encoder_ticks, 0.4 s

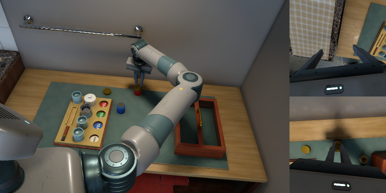R joints 86 55 -92 78 -98 80 -125, 697 -484 83, 11 -7 -99, -50 -87 0, 20. L joints 100 42 -83 90 -83 104 -131, 648 274 280, 0 0 -100, 0 -100 0, 128. Torso joints 682. Base. Camera -227 -185 1015, 64 -24 -73, -27 -96 8
3024,2670,1003,2939,935,2956,621,20,3182,2523,1107,3070,1106,3227,561,128,682,0,0,2048

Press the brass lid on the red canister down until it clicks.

2999,2661,1000,2917,928,2929,613,20,3181,2521,1106,3066,1105,3227,560,128,682,0,0,2048
